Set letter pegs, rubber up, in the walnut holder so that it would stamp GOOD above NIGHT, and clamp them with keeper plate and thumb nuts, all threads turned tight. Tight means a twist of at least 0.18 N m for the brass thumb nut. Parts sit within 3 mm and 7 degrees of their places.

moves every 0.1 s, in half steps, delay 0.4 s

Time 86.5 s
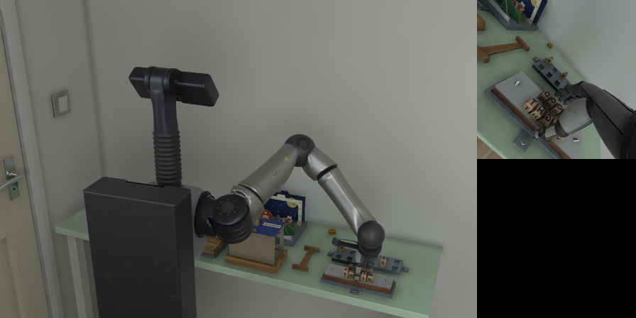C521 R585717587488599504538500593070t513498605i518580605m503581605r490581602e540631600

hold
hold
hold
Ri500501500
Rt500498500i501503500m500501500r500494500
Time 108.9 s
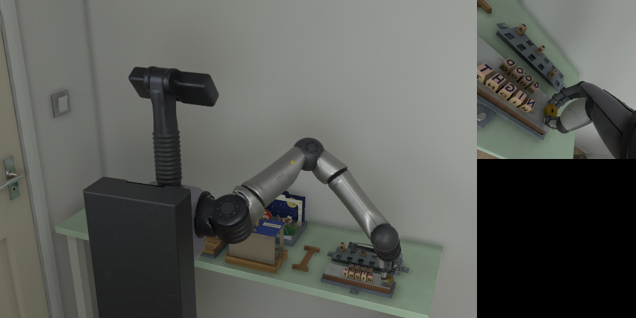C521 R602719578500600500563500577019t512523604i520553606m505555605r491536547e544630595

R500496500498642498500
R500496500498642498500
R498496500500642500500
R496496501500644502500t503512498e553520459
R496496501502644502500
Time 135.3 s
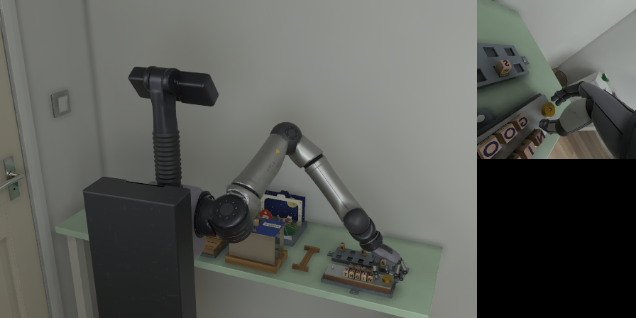C521 R602718578499600499600501493039t513514604i520565605m505565605r492534555e531623603

R498490502502360500500
R498490500502360500500
R498490500502366500500
R497492497502402500500
R496494499502444500500
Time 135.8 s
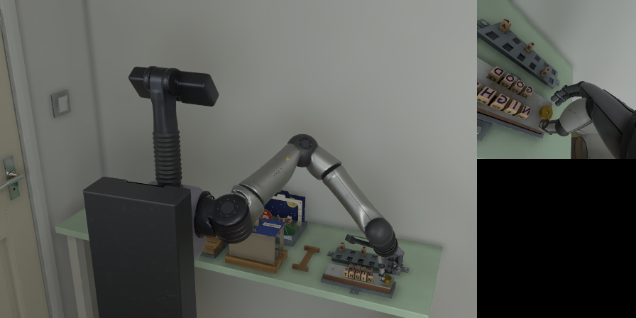C521 R603716579500600499560501580039t513514604i520565605m505565605r492534555e542630598

hold
hold
hold
hold
R500478500
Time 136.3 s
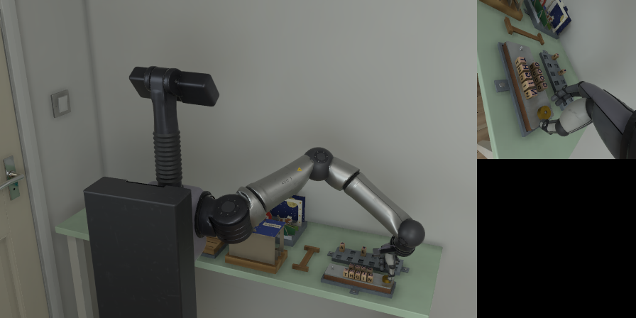C521 R602715579500600500492500600039t513514604i520565605m505565605r492534555e551636589

R498456500
R498420500
R498396502
R498380500
R498380500
R498398500
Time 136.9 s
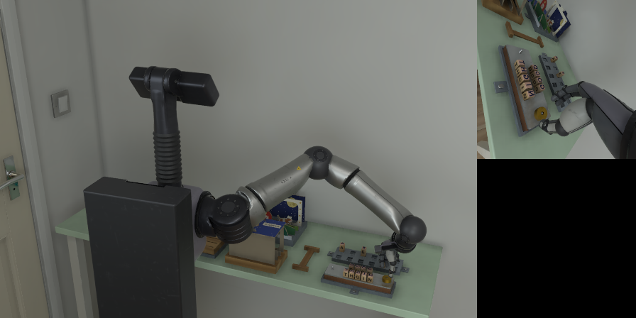C521 R602711579500600500491500600039t513514604i520565605m505565605r492534555e551635589

R498422500
R498452502
hold
hold
hold
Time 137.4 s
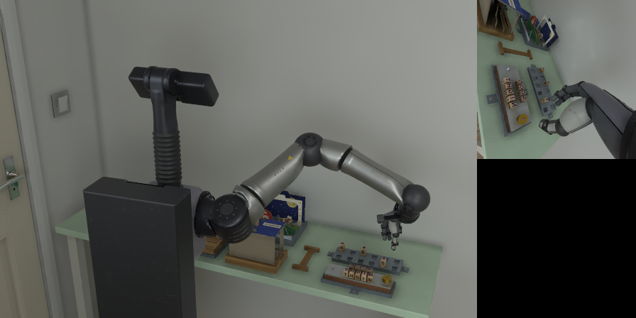C521 R602689579500600500491500600039t513514604i520565605m505565605r492534555e546626589

hold
B500502502
B501510507
B502521515
B503533523
B503543530
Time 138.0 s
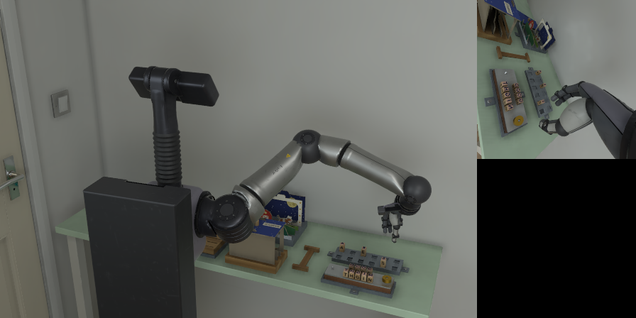C521 R602684579500600500491500600039t513514604i520565605m505565605r492534555e544624589

B504552536
B504559541
B504564545
B504568548
B504569549
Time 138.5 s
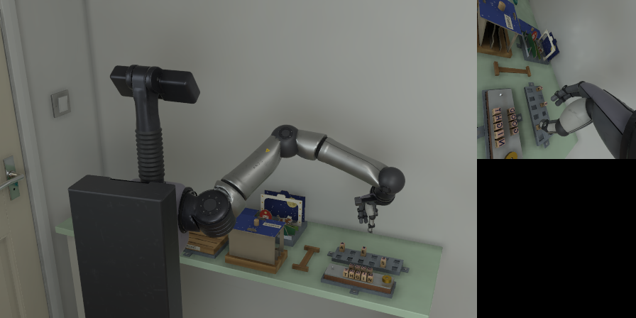C521 R586684596500600500483500599039t513514604i520565605m505565605r492534555e530624600

B504569549
B504566547
B504562544
B503555539
B503547533
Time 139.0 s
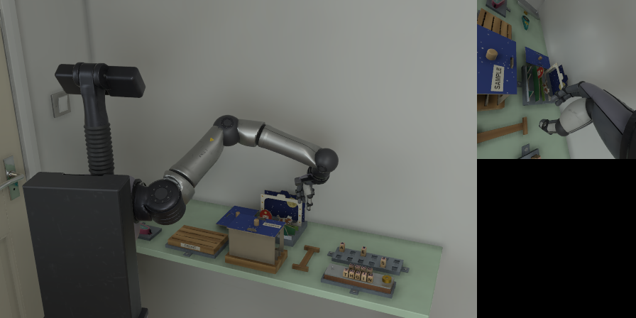C521 R545684631500600500467500594039t513514604i520565605m505565605r492534555e490624625

B503538527
B502527520
B501516512
hold
hold
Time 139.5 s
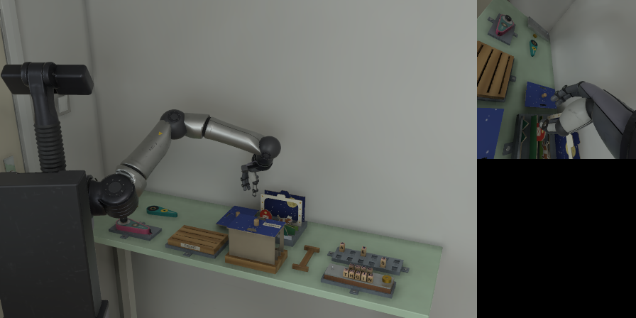C521 R505684654500600500454500589039t513514604i520565605m505565605r492534555e451624641

hold
hold
hold
hold
hold
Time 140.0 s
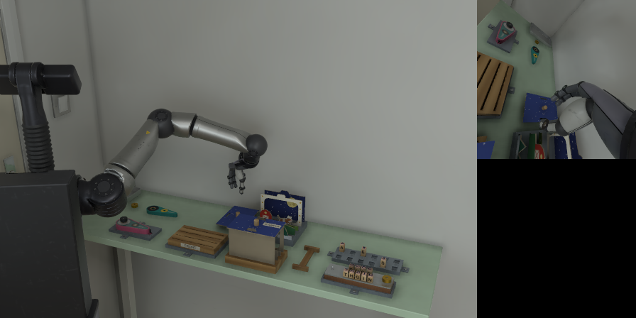C521 R498685658500600500451500587039t513514604i520565605m505565605r492534555e440624644

R484498509500494500500
R463498520500488500500
R429498539500478500500
R404498554500468500500
R384498566500462500500
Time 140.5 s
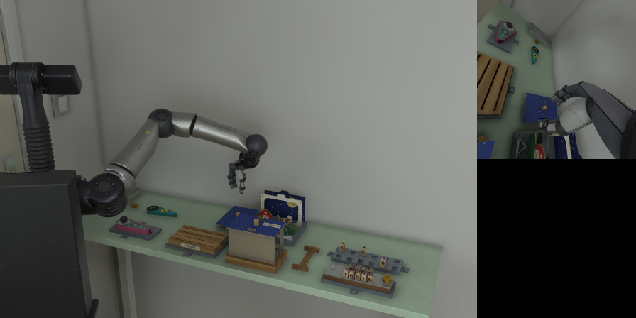C521 R497685658500600500451500587039t513514604i520565605m505565605r492534555e440624644

R375498570500458500500
R373498571500458500500
R373498571500458500500
R373498571500458500500
R373498571500458500500e421492504
